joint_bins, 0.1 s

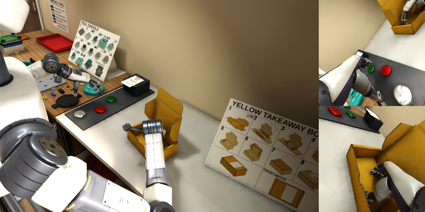R joints 41 28 -59 105 40 -66 15, 510 -14 817, 0 0 -100, 69 72 1, 56, tips 15 11 124, 21 82 125, 4 83 125, -13 85 122, -28 87 109. L joints -31 45 36 135 59 -66 -5, 385 381 913, 17 1 -99, -94 29 -16, 96, tips 15 12 123, 21 -105 125, 4 -107 125, -13 -107 122, -28 -104 103. Torso joints 684. Base. Camera 72 -609 1575, 50 64 -59, 81 -58 6

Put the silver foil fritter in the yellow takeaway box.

128 128 128 128 128 128 128 155 128 128 128 128 128 128 128 128 128 128 128 128 128 128 128 124 128 134 131 139 119 121 255 128 128 128 128 128 128 128 128 128 128 128 128 128 128 128 128 128 128 128
